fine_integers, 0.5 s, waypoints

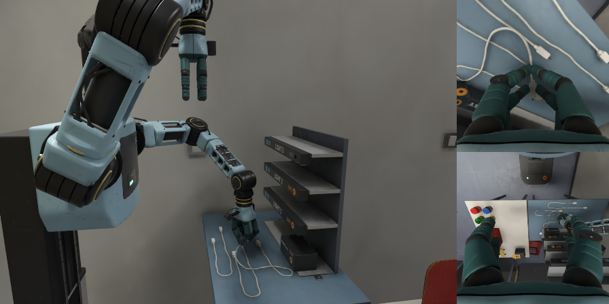R 282 -47 575, 0 0 -100, 0 100 0, 112, tips 19 -66 131, 19 66 131, -19 66 131, -19 -66 131. L 459 199 66, 2 2 -100, -57 82 0, 0, tips 19 3 131, 19 -7 132, -19 -12 131, -19 11 130. Base. Camera 264 -735 564, 14 97 -18, 99 -14 0
28150,-4675,57509,0,-31398,34,11170,1857,-6587,13115,1857,6571,13121,-1857,6571,13121,-1857,-6571,13121,45932,19910,6576,-9334,29703,151,0,1858,325,13126,1857,-661,13235,-1857,-1154,13060,-1857,1125,13011,0,0,0

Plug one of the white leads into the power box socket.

28152,-4735,57503,2,-31406,22,11170,1857,-6583,13116,1857,6567,13122,-1857,6567,13123,-1857,-6567,13123,49360,9776,4955,-537,30938,-42,0,1849,-1893,11787,1857,2694,10958,-1857,1854,11277,-1857,-1774,11336,-15,1,-3
